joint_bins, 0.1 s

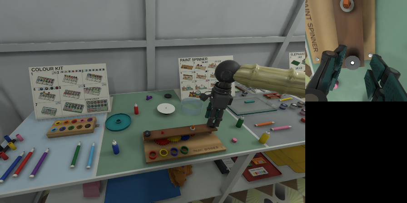R joints 150 73 41 125 -72 -89 158, 545 -396 898, 1 0 -100, 92 -39 1, 44. Torso joints 435. Base. Camera 137 -20 1304, 82 -18 -54, -21 -98 0

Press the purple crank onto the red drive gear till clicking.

122 121 133 122 131 131 96 91 129 128 128 128
